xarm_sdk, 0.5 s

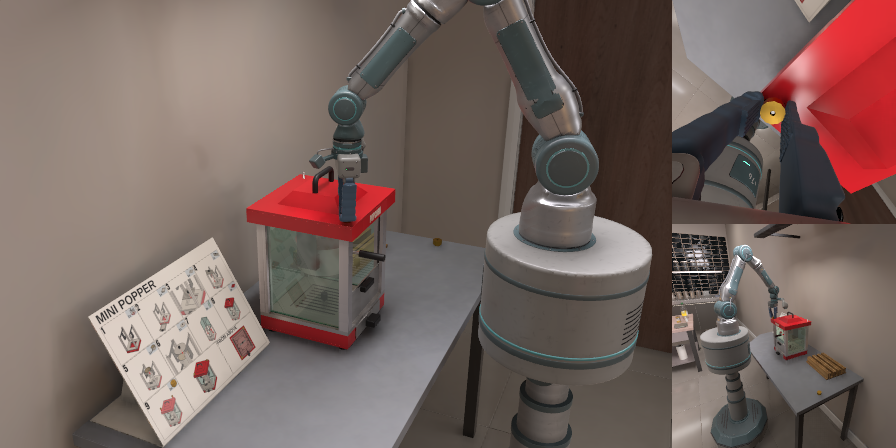R 434 227 363, 1 0 -100, 71 -71 0, 27. Base. Camera -487 1380 959, 59 -71 -39, -77 -64 0
arm.set_servo_cartesian([433.8, 226.7, 363.3, 179.7, -0.4, 44.8])
arm.set_gripper_position(252)
base.move(0.0, 0.0, 0.0)

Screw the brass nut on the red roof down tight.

arm.set_servo_cartesian([433.6, 226.9, 363.6, 179.7, -0.3, 45.8])
arm.set_gripper_position(374)
base.move(0.0, 0.1, 0.0)
